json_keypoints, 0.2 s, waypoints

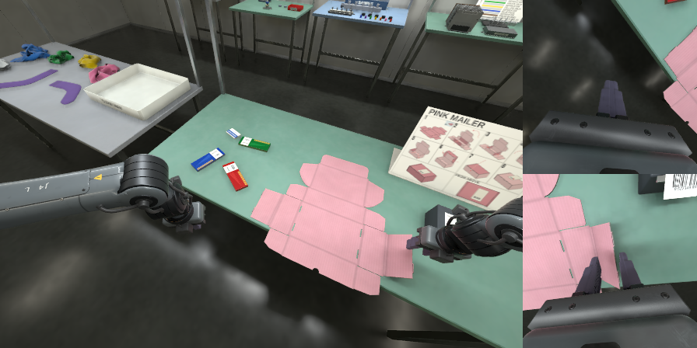R 487 -429 111, 20 -6 -98, -28 -96 0, 34. L 455 241 141, 18 0 -98, 26 -97 5, 0. Base. Head 8 52. Camera 234 10 712, 61 8 -79, 14 -99 0
{"right": {"points": [463.5, -421.9, 228.7, 494.7, -403.5, 111.2, 479.7, -455.1, 111.4]}, "left": {"points": [433.6, 241.4, 258.9, 457.6, 231.3, 141.4, 452.5, 250.6, 140.4]}, "base": [0.0, 0.0, 0.000], "head": [0.138, 0.909]}

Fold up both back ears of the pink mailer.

{"right": {"points": [463.4, -422.0, 228.6, 494.7, -403.6, 111.1, 479.7, -455.2, 111.3]}, "left": {"points": [433.6, 241.4, 258.8, 457.6, 231.3, 141.2, 452.5, 250.7, 140.2]}, "base": [0.6, 0.6, -0.021]}
